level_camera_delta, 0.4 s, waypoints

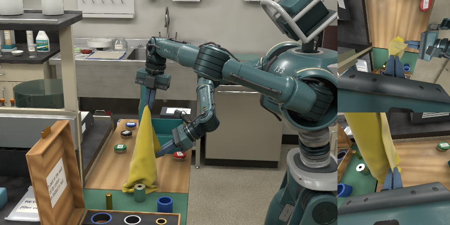R -28 650 1439, -83 56 -4, -10 -8 99, 2. L -67 472 1435, -17 98 2, 96 17 -23, 2. Base. Camera 760, 0 33 94, 100 -1 0

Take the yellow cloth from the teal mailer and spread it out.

R520491508508492492498 L509496490492538501498 B500500500
